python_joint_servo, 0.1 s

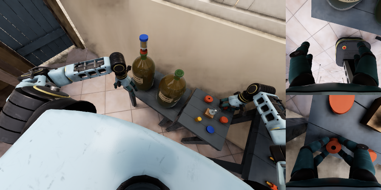R joints 49 42 -53 55 62 -78 -95, 544 -392 32, 0 0 -100, -21 98 0, 20, tips 19 -17 130, 19 19 130, -19 19 130, -19 -18 130. L joints 19 64 -37 129 61 -93 140, 350 257 120, 0 0 -100, 0 -100 0, 112, tips 19 66 131, 19 -66 131, -19 -66 131, -19 66 131. Torso joints 512. Base. Camera 110 26 652, 41 19 -89, 42 -91 0
right.servo_j([0.849, 0.726, -0.931, 0.964, 1.077, -1.364, -1.663])
right.gripper.move(0.020)
right.move_thumb(0.019, -0.017, 0.130)
right.move_index(0.019, 0.019, 0.130)
right.move_middle(-0.019, 0.019, 0.130)
right.move_ring(-0.019, -0.018, 0.130)
left.servo_j([0.323, 1.120, -0.650, 2.243, 1.060, -1.621, 2.447])
left.gripper.move(0.112)
left.move_thumb(0.019, 0.066, 0.131)
left.move_index(0.019, -0.066, 0.131)
left.move_middle(-0.019, -0.066, 0.131)
left.move_ring(-0.019, 0.066, 0.131)
torso.move(0.512)
base.move(0.000, 0.000, 0.000)

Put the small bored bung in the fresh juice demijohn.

right.servo_j([0.855, 0.757, -0.922, 1.024, 1.084, -1.402, -1.640])
right.gripper.move(0.005)
right.move_thumb(0.019, -0.011, 0.128)
right.move_index(0.019, 0.008, 0.126)
right.move_middle(-0.019, 0.007, 0.126)
right.move_ring(-0.019, -0.006, 0.126)
